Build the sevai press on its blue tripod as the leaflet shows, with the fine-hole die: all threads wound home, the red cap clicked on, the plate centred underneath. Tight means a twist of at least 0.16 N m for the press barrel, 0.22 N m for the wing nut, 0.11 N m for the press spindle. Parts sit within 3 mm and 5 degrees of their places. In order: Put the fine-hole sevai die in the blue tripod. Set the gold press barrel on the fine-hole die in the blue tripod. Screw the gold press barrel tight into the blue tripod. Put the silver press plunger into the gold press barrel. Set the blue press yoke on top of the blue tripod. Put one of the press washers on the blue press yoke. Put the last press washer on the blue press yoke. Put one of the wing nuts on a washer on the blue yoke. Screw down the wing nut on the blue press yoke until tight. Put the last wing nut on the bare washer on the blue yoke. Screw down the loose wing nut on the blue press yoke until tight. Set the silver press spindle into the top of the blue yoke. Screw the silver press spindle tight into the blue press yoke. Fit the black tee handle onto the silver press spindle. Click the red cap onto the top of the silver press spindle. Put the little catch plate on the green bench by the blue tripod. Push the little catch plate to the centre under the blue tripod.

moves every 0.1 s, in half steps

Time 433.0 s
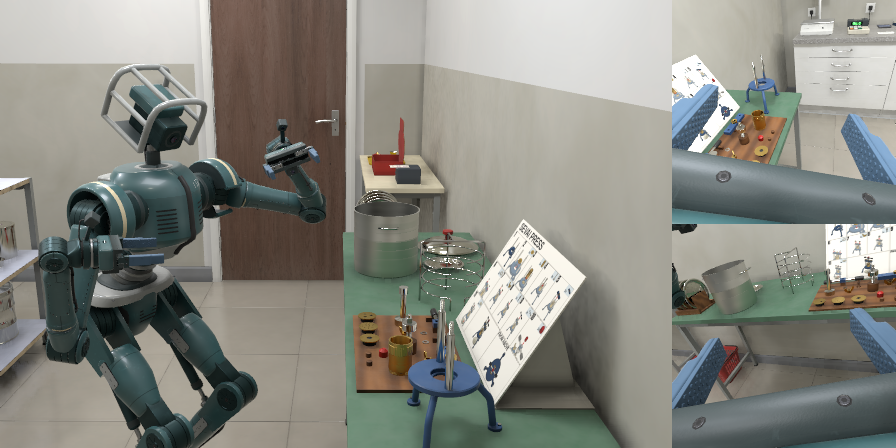C515 R405616611592507539539503408110e342679621 L477579666526507404408532477110e485629767

hold
R500496500 L500496500
R500484500e500484500 L500484500e500484500
R500468500e500468503 L500468500e500468500
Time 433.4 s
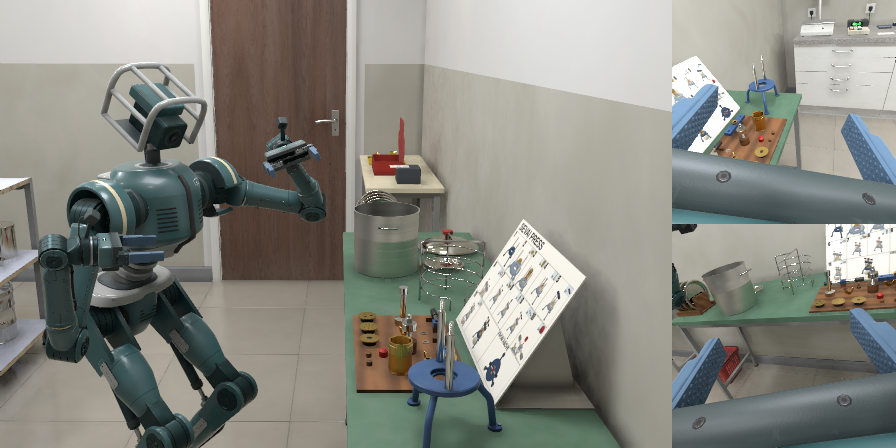C515 R405613611592507539539503408110e342678620 L478576666526507404408531477110e485627767

R500456500e500456500 L500454500e500456500
R500448500e499452490 L500448500e502450496
R500448500e501452489 L500448500e503450495
R500454500e499456496 L500454500e502456499
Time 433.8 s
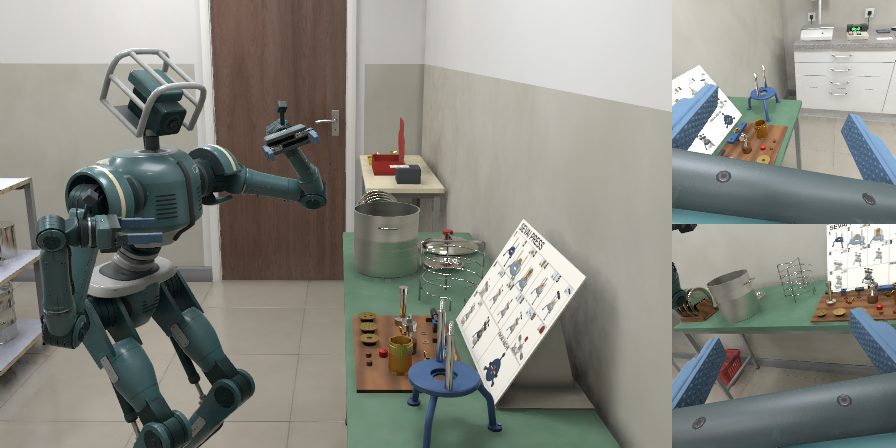C515 R405603611592507539539503408110e342668619 L477565666526507404408532478110e485617767

R500460500e500460503 L500460500e498460501
R500458500e501458502 L500460500e498460501
R500458500e501458502 L500460500e498458501
R500458500e500458500 L500458500e500456500
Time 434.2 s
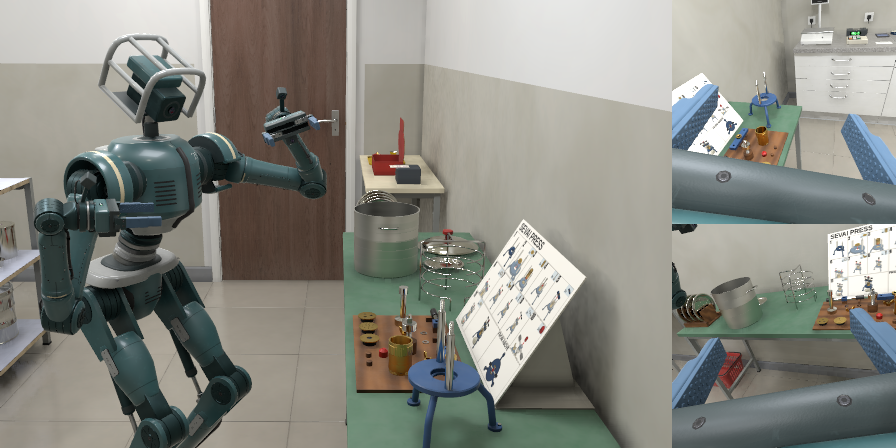C515 R405594611592507539539503408110e342659619 L478557666526507404408531477110e485608767

R500460500e498460501 L500458500e500458500
R500466500e499462508 L500466500e497464503
R500482500e500474516 L500482500e495478507
hold
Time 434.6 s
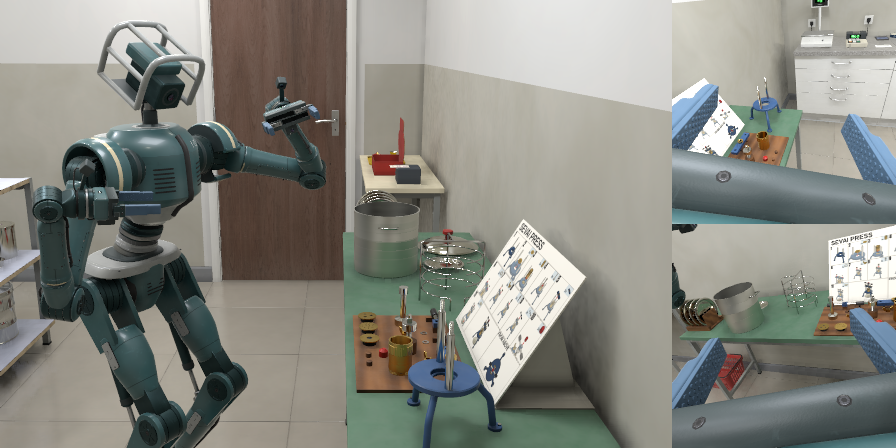C515 R405588611592507539539502408110e342652620 L477551666526507404408531477110e485601767

R500500500
hold
hold
hold
hold
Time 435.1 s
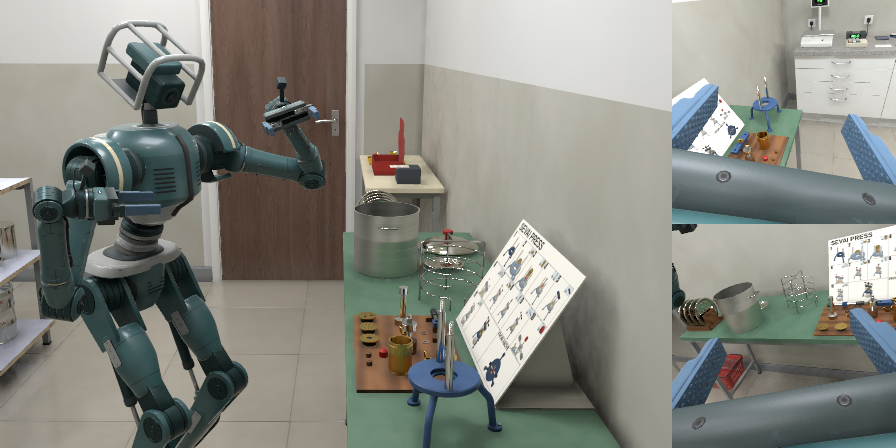C515 R405588611592507539539503408110e342652621 L478551666526507404408531477110e485601768

B501498501
B503496502
B504493504
B505491505
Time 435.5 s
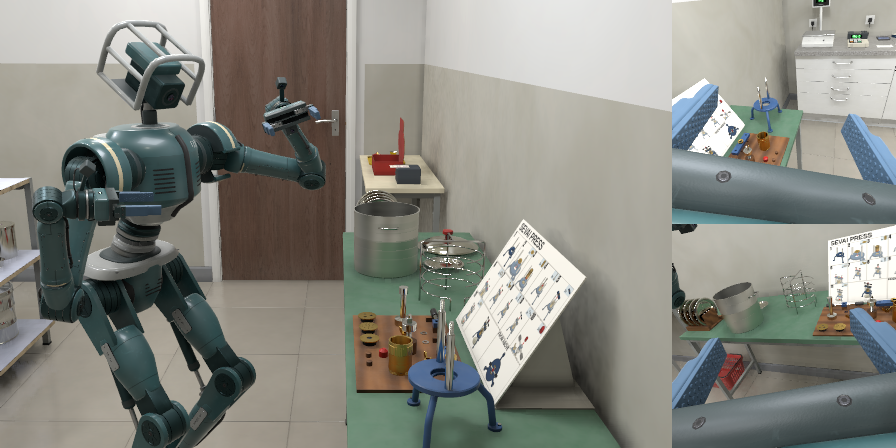C515 R406588609592507539539503408110e343652619 L478551665527507404408531477110e484601766

B506490506
B507488507
B508486508
B510484509
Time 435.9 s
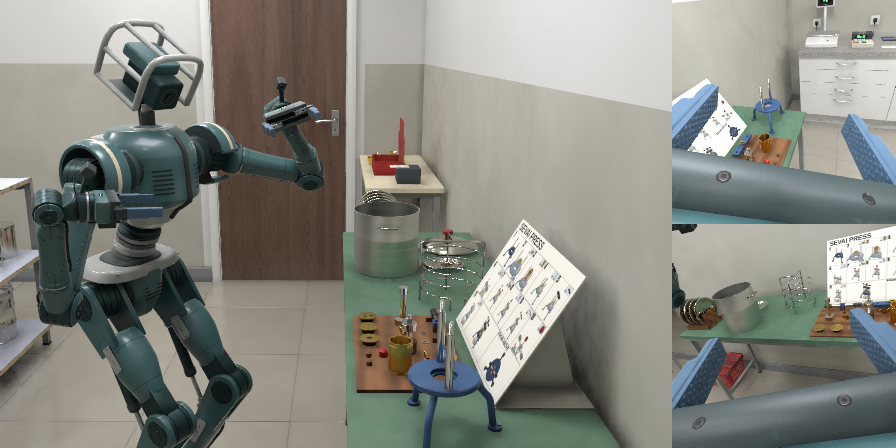C515 R408588603591507541541503409110e344652612 L479551661529507404409531475110e483601763

B511482510
B512480511
B513478512
B514476513
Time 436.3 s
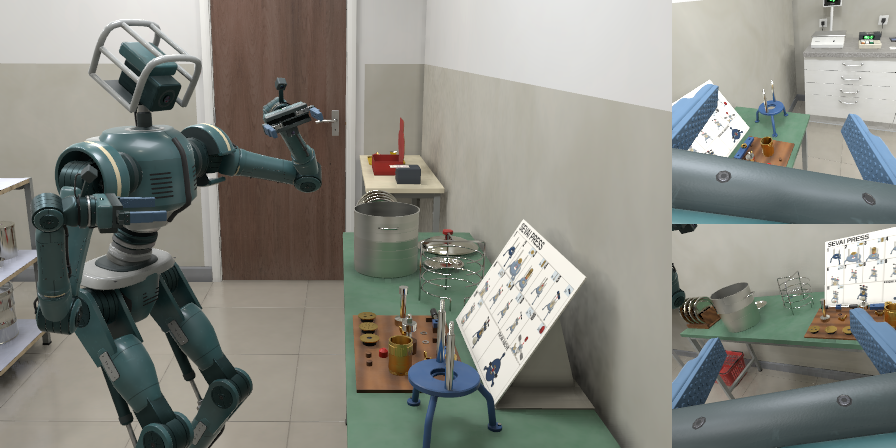C515 R411588595589507544544503410110e348652602 L480551654532507405409531472110e482601757

B515474514
B516473515
B517472516
B518471517
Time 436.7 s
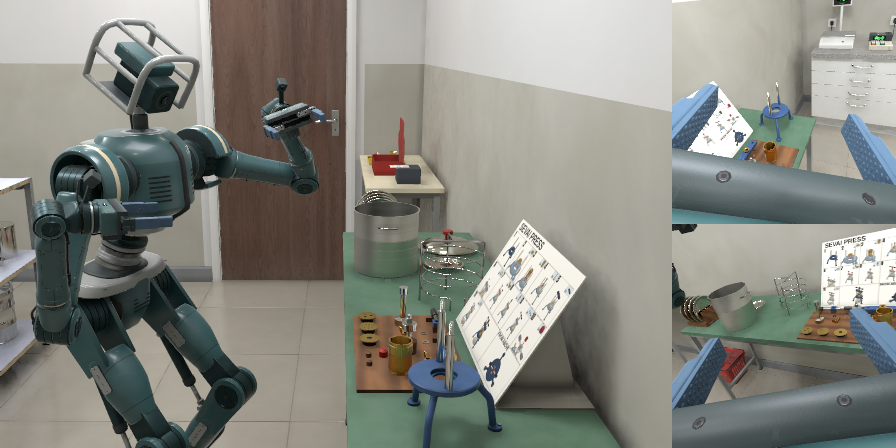C515 R417588583587507548548503412110e352652588 L483551646536507407411531468110e479601748

B519469518
B520467518
B521466519
B522465519
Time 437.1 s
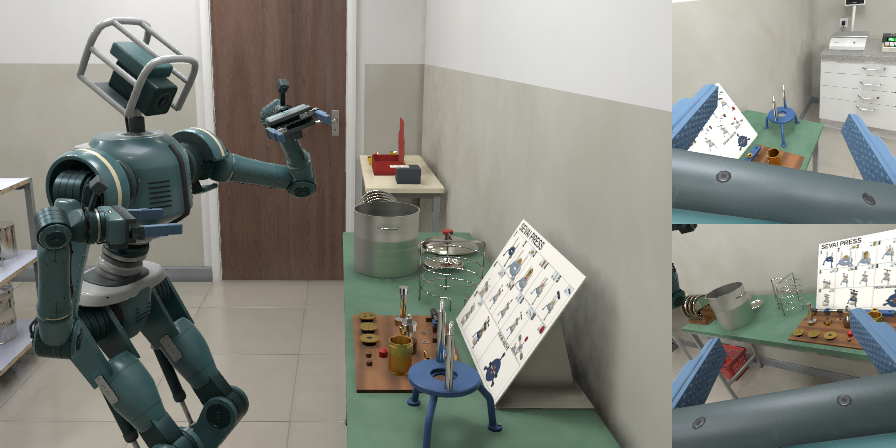C515 R424588569584507553553503415110e359652571 L487551636541507409413532463110e478601738

B522464520
B522463521
B523462522
B524461522
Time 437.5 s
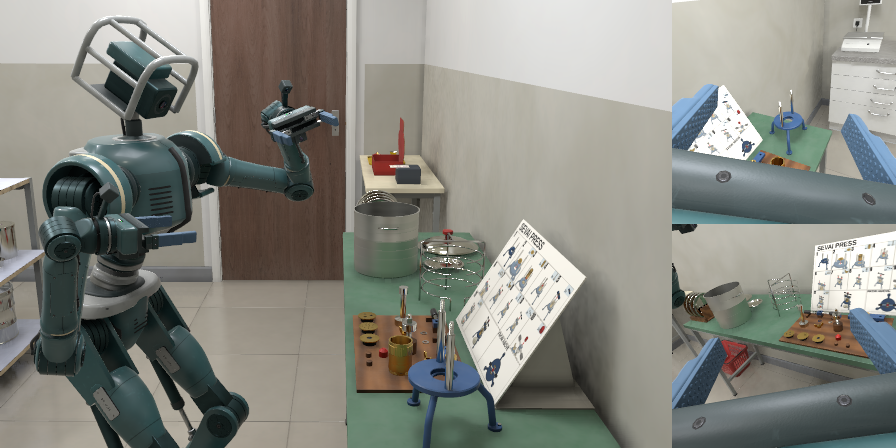C515 R433588554581507558558502419110e368652552 L491551624547507412415532457110e476601726

B524461522
B524460522
B525460523
B525459523
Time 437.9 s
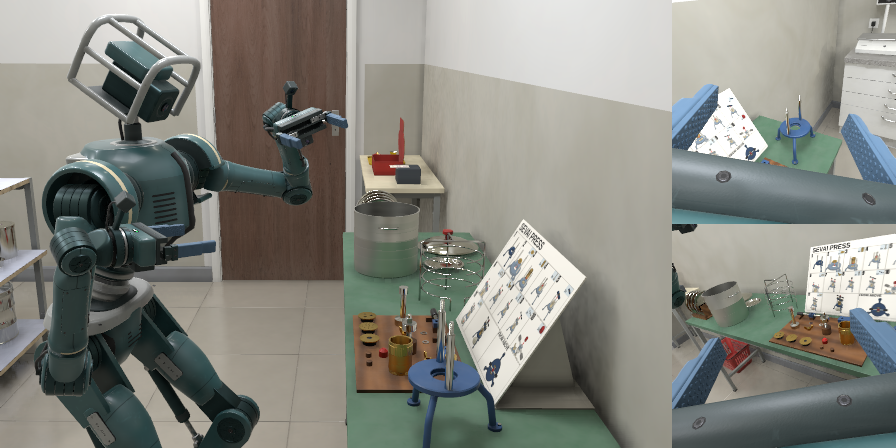C515 R444588539577507564564503423110e379652532 L497551613552507415418532452110e475601713

B525459523
B525458523
B526458523
B526459523
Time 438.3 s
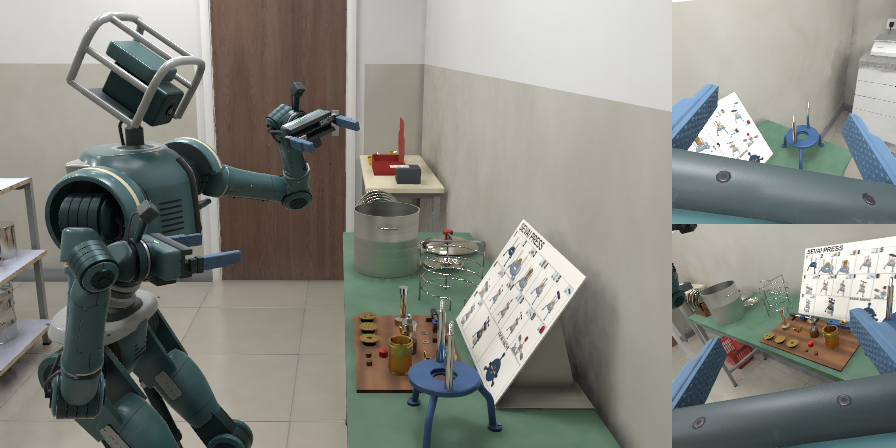C515 R456588523572507569569503427110e392652513 L504551601558507419422532446110e475601700

B526459523
B525459524
B525459523
B524460523
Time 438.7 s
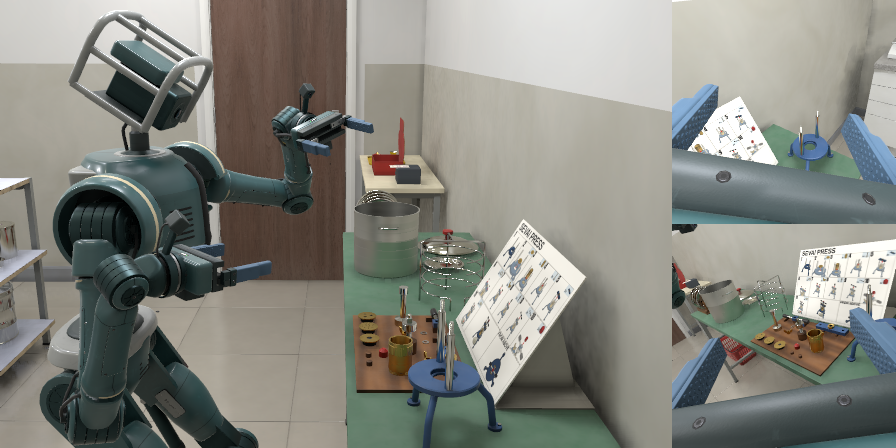C515 R469588509568507573573503432110e406652494 L512551590564507423425532441110e476601686

B524460522
B524461522
B524462522
B523463521
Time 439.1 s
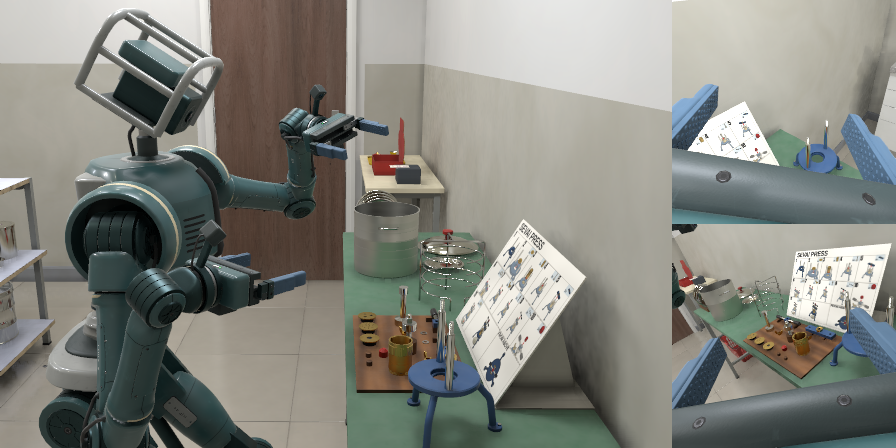C515 R482588497563507578578503437110e420652477 L520551580568507427430531436110e478601674

B522463520
B522464520
B521465520
B520467519
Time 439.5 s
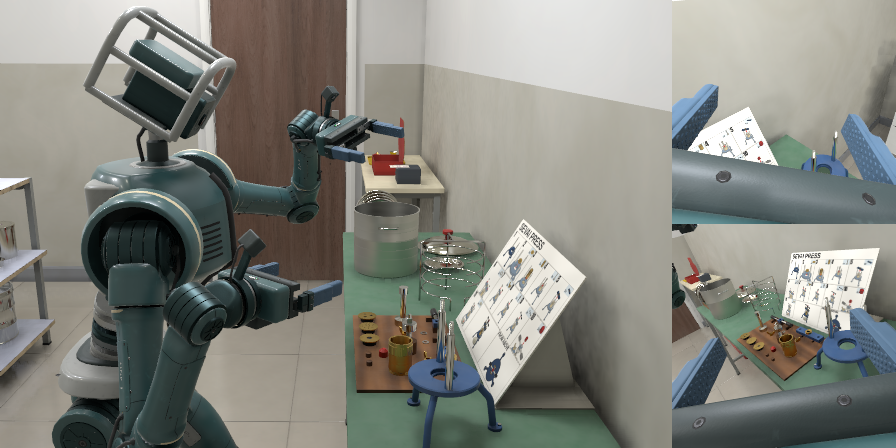C515 R495588486558507581581503442110e434652463 L528551571573507432433531432110e480601662

B519468518
B519469517
B518470516
B517472516
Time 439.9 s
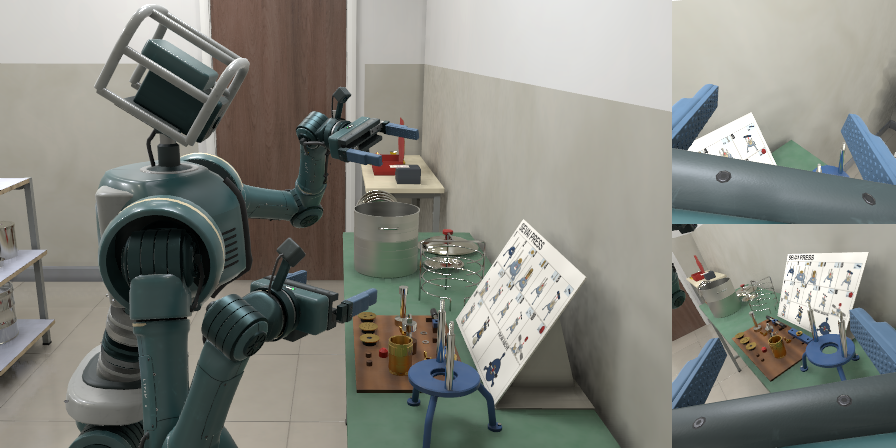C515 R506588477554507584584503446110e447652451 L535551564576507435437531429110e483601652

B516474515
B515476514
B514477513
B513478512
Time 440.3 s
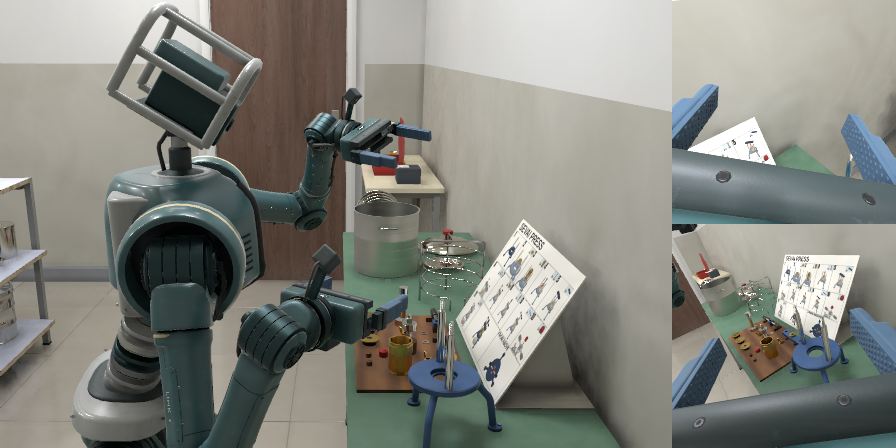C515 R516588471550507586586503449110e458652442 L541551559578507438440531427110e485601645

B512480511
B510483509
B509485508
B508486508
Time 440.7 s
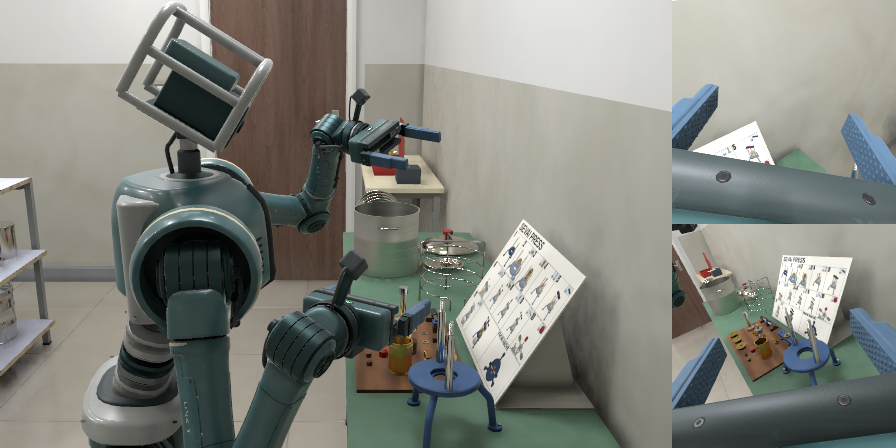C515 R522588467548507587588503452110e466652436 L545551555580507440442531425110e487601639

B507488507
B506490506
B504493504
B503495503
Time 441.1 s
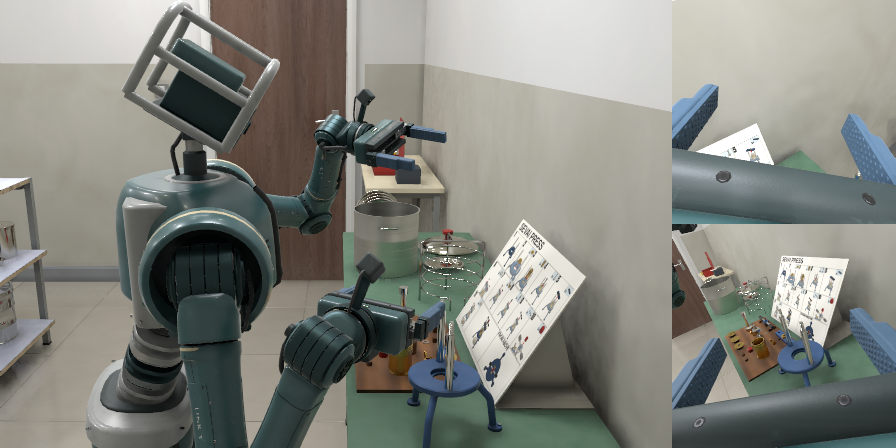C515 R526588464547507588588503453110e471652432 L547551553581507442443531424110e488601636

B502497502
hold
hold
hold
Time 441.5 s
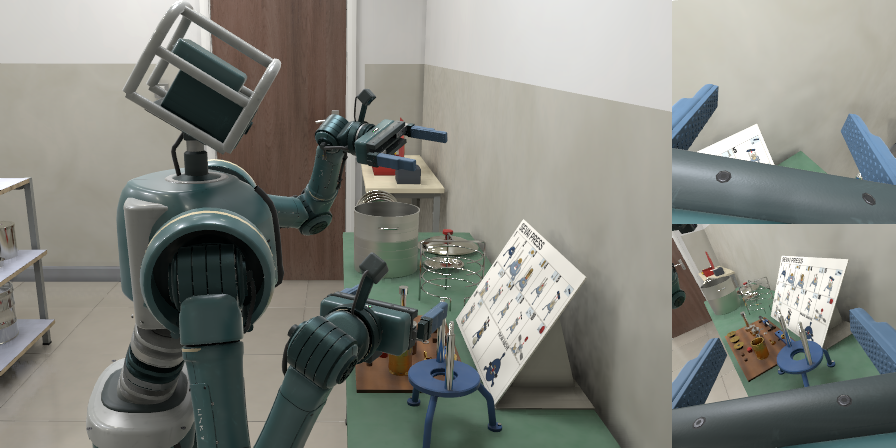C515 R526588464546507588588503453110e472652432 L547551553581507442443531424110e489601636

hold
L503508500500498503500
L507524502502496511500e495492507
L512548508504492523500e487484516
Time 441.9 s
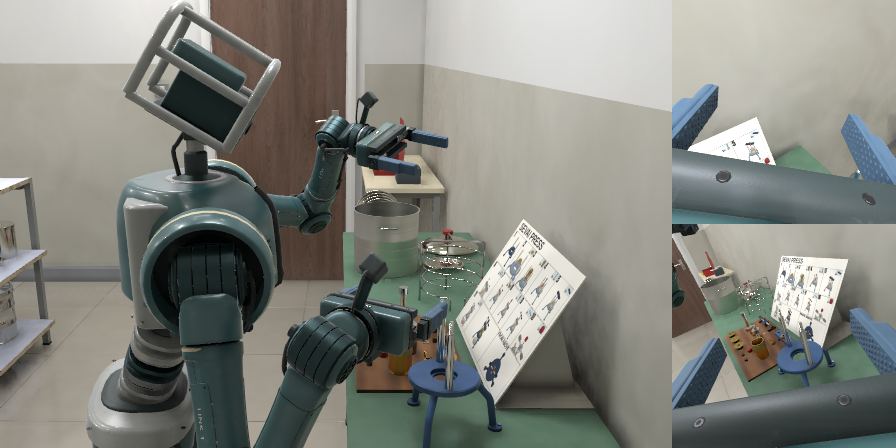C515 R526588464546507588588503453110e472652432 L548555553582512444443529423110e488601636

L518572518504486536500e481472521
L522594531504480544500e474468525
L522614550503470553500e466464531
L514628572503462558500e459462532
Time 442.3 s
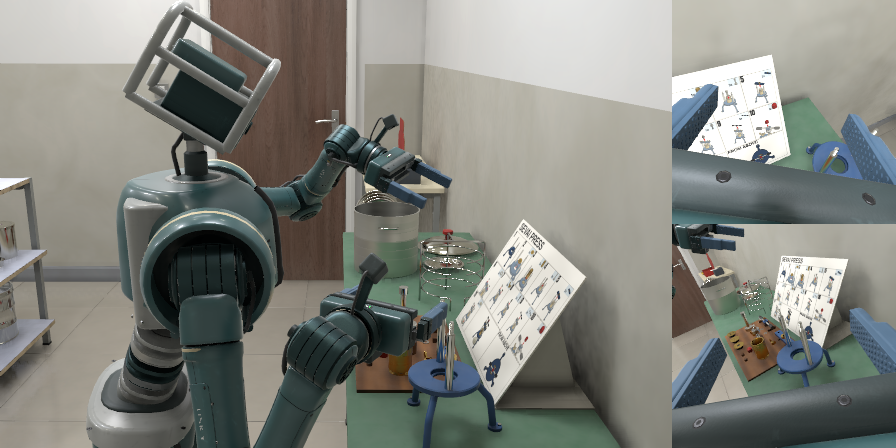C515 R526588464546507588588503453110e472652432 L553576561581541459450512414110e483594641

L503632592502452561500e457458529
L487630608502444561500e451460532
L474624620500440558500e447464527
L461614623499438554500e447468521
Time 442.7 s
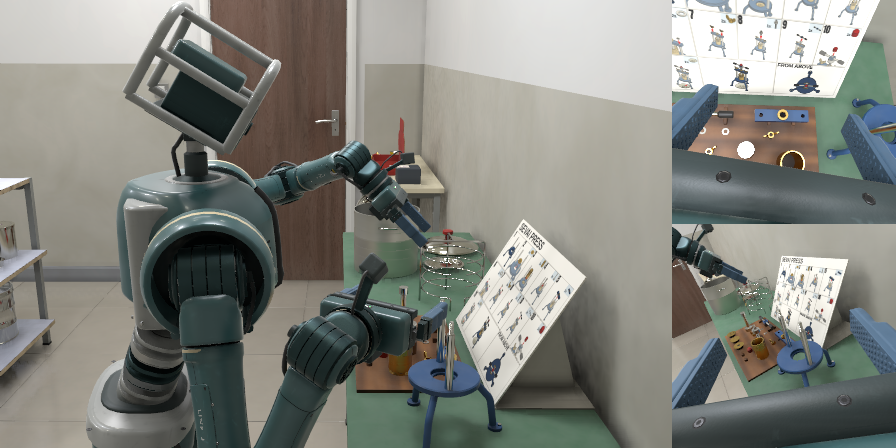C515 R526588464546507588588503453110e472652431 L550603585567574489487498401110e472587648

Re498498501 L451598615499438545500e449474520
L445582602501444538500e456480516
L448564584500452531500e462490511
L458544565500462524500e472494508
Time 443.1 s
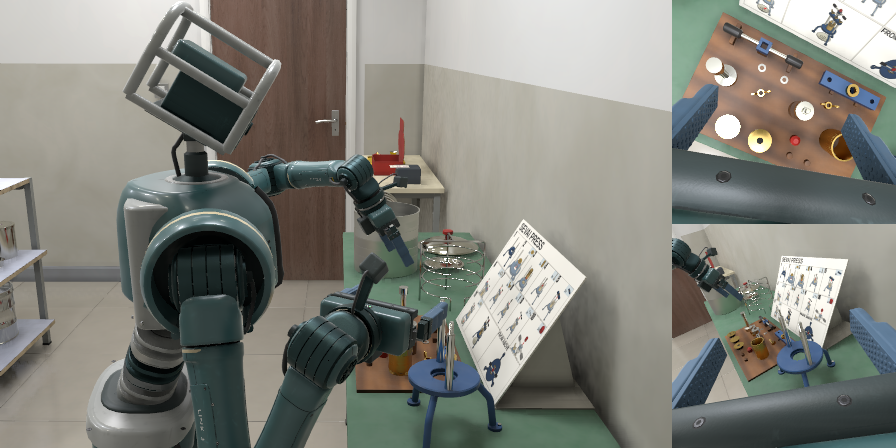C515 R526588464546507588588503453110e472652431 L539619605545589511526499403110e462582651

L471528540500476516500e484494506
L486514517501490507500
L495502504
L500500500500500500500
hold
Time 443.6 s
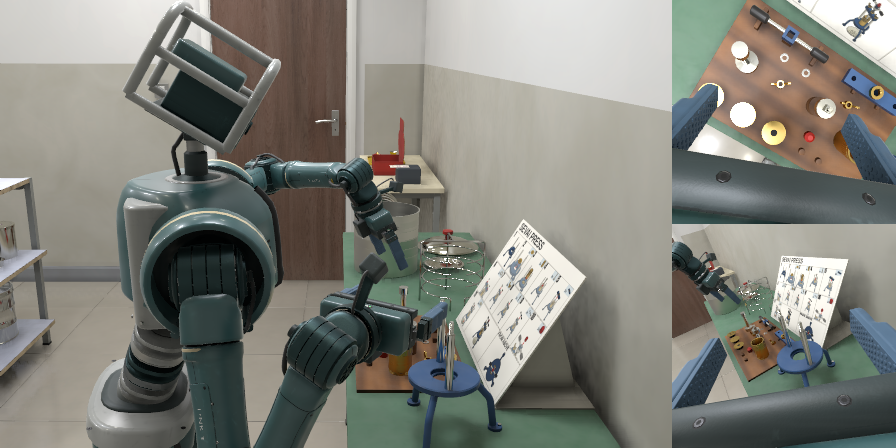C515 R526588464546507588588503453110e472652432 L536622609540591514534500406110e459582652

hold
hold
L491520505497496505460
L483544511490490513460
L474570519487482522460
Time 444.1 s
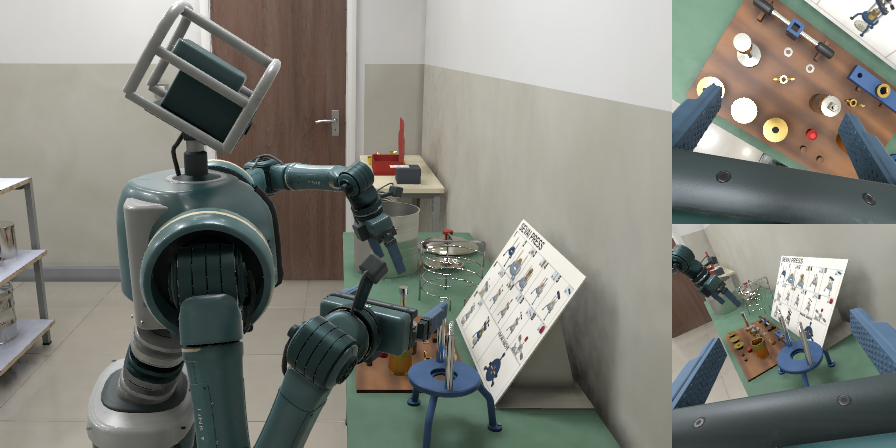C515 R526588464546507588588503453110e472652432 L535626610535593512536499407100e459583652

L468588524484478527460
L464602526482476531467
L462606527482474534500
L465598524486476530500
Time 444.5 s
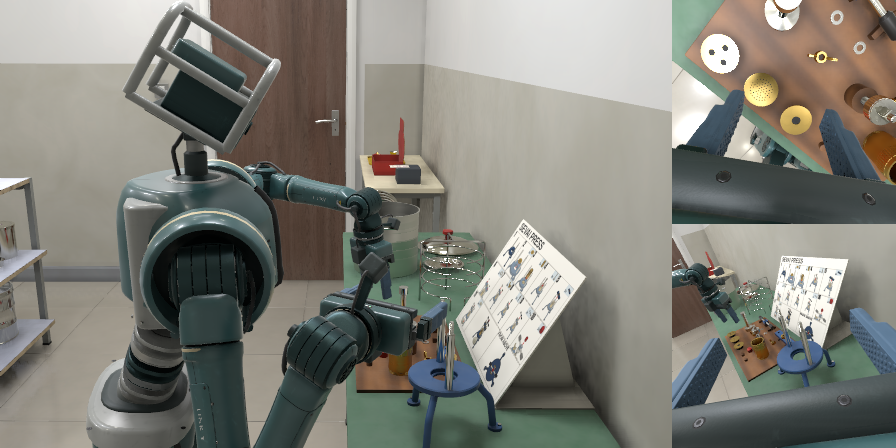C515 R526588464546507588588503453110e472652432 L527646615512599505553497415064e457587652

L472584519491480523500
L483562511493488514500
L492542506498494507500
L497522503
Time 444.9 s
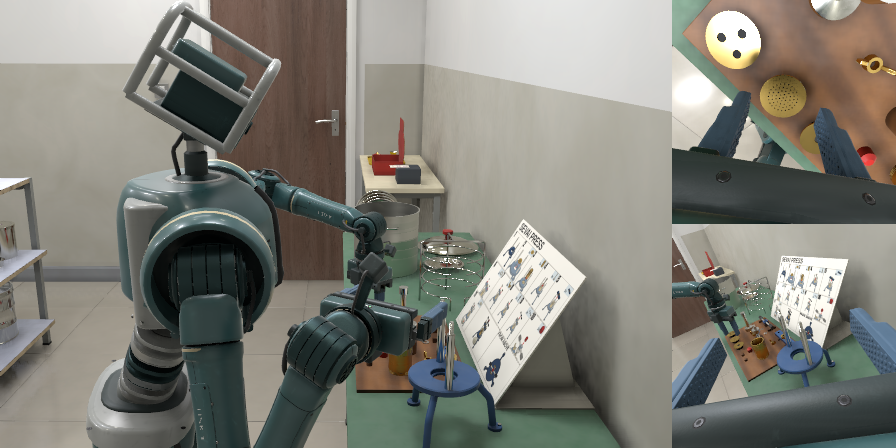C515 R526588464546507588588503453110e472652432 L523660618500600500561500421058e458590652

L500508500500500500500
L500500500
hold
L500500500
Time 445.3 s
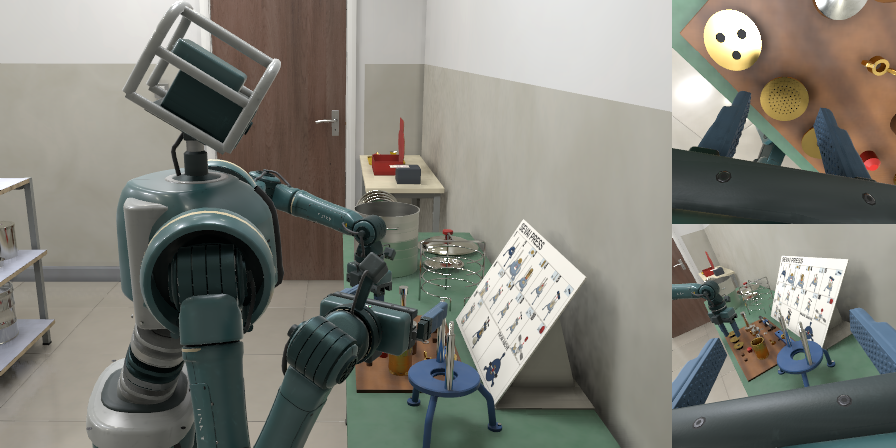C515 R526588464546507588588503453110e472652432 L523661618500600500561500421058e458590652

L503510500
L503520500
L501522502
L500518500e503498500
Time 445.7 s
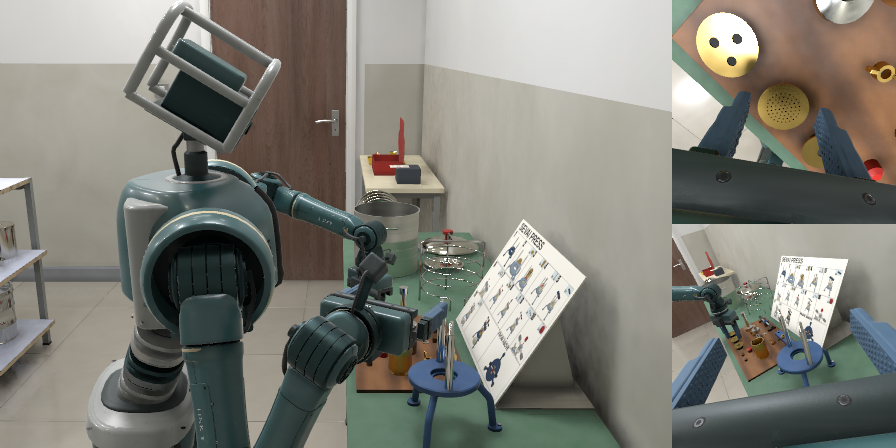C515 R526588464546507588588503453110e472652432 L524665618500600500561500421058e458591651

hold
hold
L500500500
L500500500500500500494
hold
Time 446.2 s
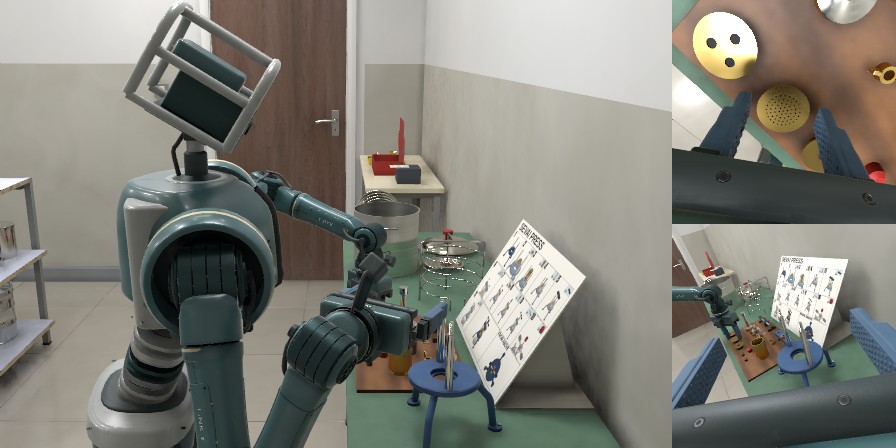C515 R526588464546507588588503453110e472652432 L524666618500600500561500421052e459591651

hold
L500500500500500500494
hold
L500500500500500500494
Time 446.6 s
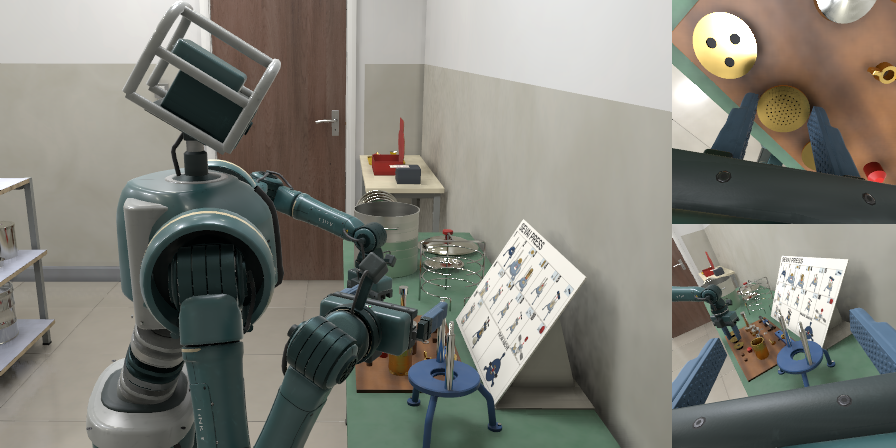C515 R526588464546507588588503453110e472652432 L524666618500600500561500421042e459591651

hold
L500500500500500500494
hold
L500500500500500500494
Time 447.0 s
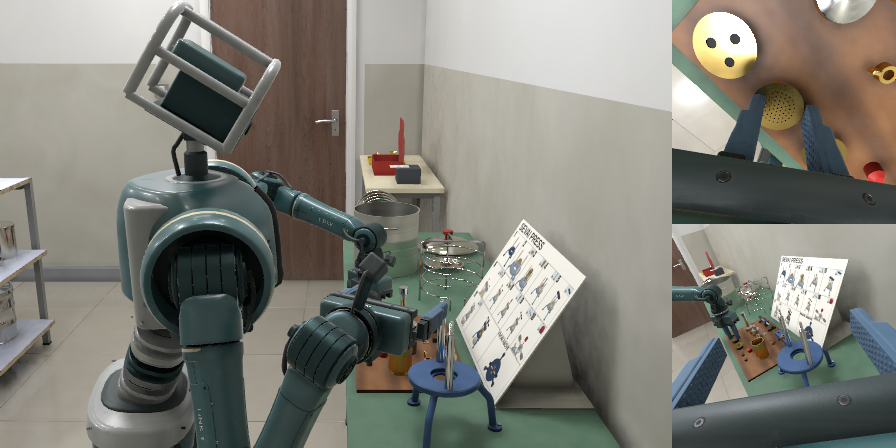C515 R526588464546507588588503453110e472652432 L524666618500600500561500421030e459591651

hold
L500500500500500500494
hold
L500500500500500500494
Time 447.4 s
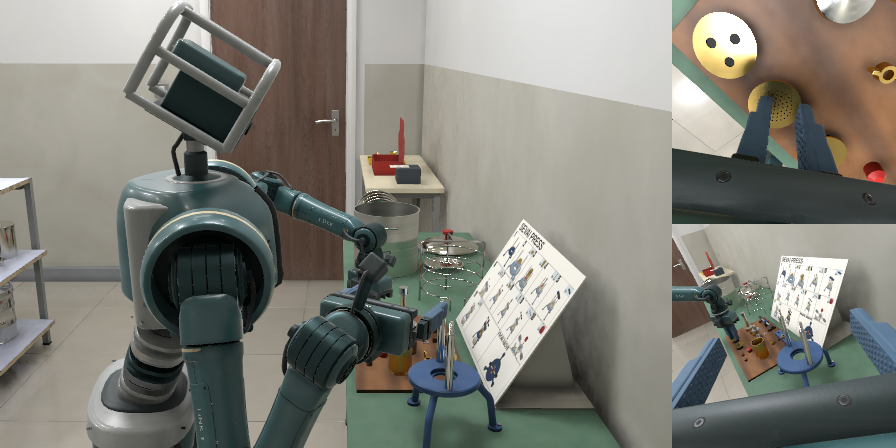C515 R526588464546507588588503453110e472652432 L524666618500600500561500421018e459591651

hold
L500500500500500500495
hold
L500500500500500500497
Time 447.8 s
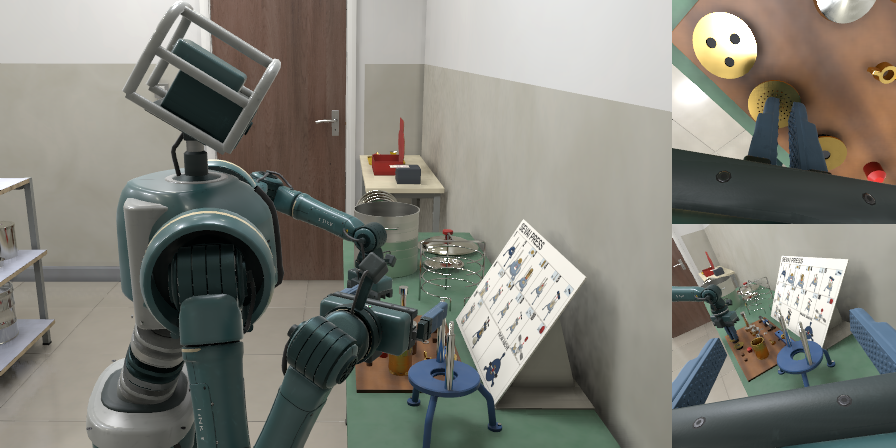C515 R526588464546507588588503453110e472652432 L524666618500600500561500421007e459591651

hold
L500500500500500500497
hold
hold
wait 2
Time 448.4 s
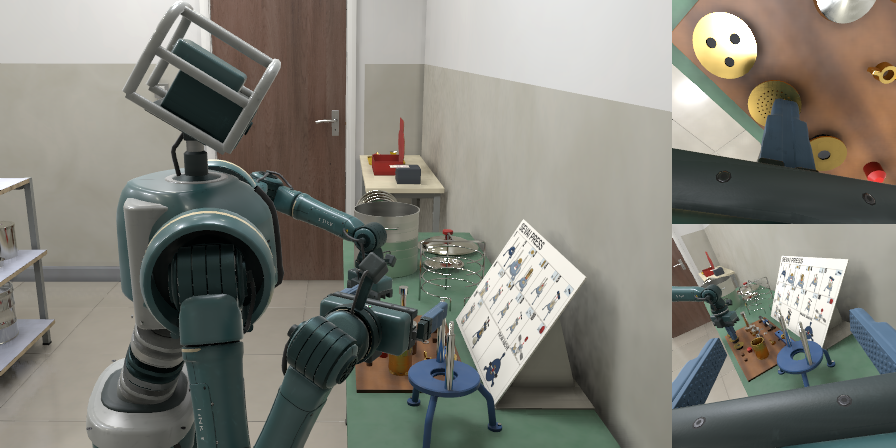C515 R526588464546507588588503453110e472652432 L524666618500600500561500421000e459591651

L500500500500500500540
L500500500500500500540
L500500500500500500540
L500500500500500500540
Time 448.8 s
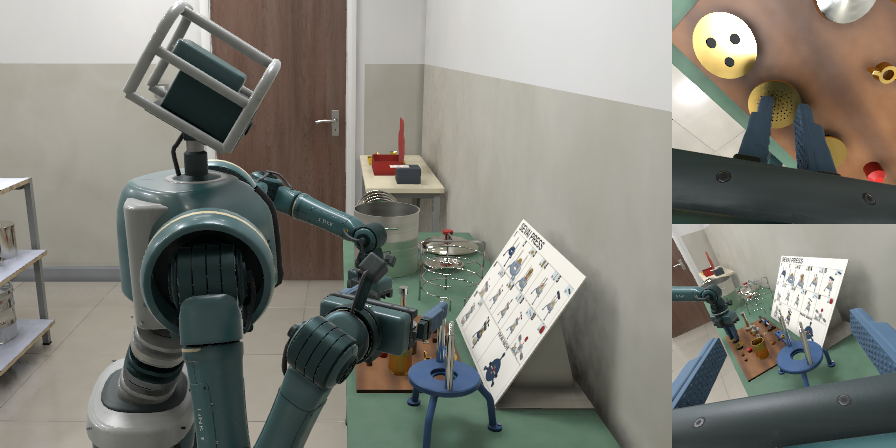C515 R526588464546507588588503453110e472652432 L524666618500600500561500421025e459591651

L500500500500500500538
hold
hold
hold
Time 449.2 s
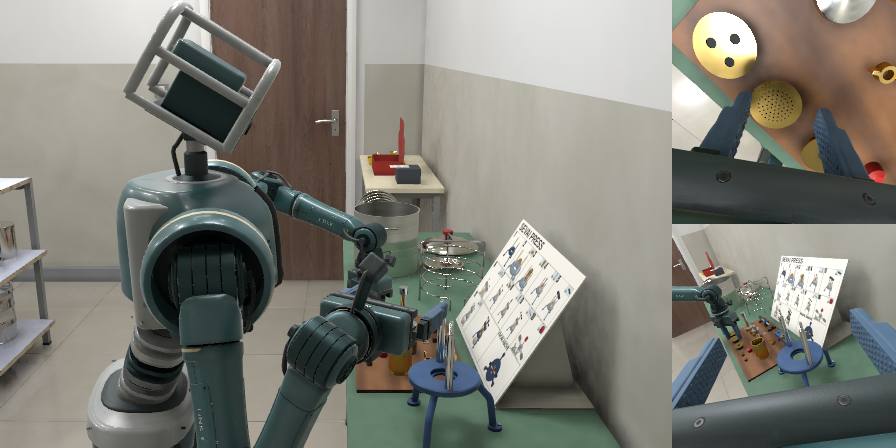C515 R526588464546507588588503453110e472652432 L524666618500600500561500421058e459591651

hold
hold
L498496501
L498486501
L500478500
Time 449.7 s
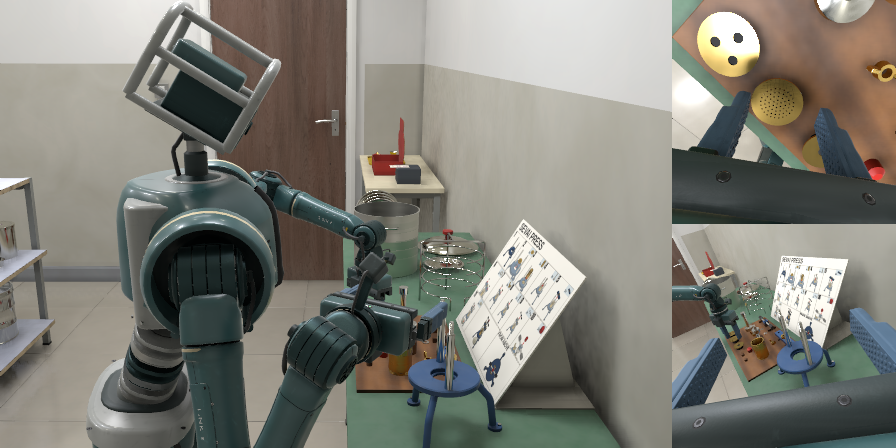C515 R526588464546507588588503453110e472652432 L523664618500600500561500421058e459591651

L502478499
L500486500
hold
hold
hold
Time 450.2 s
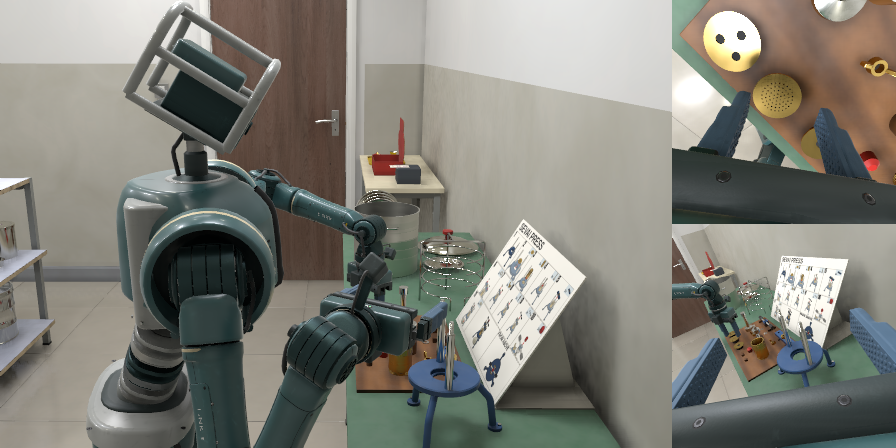C515 R526588464546507588588503453110e472652432 L523661618500600500561500421058e458590652

L500506506500486500500
L498512510500472500500
L498520510500474500500
L498526507500484500500
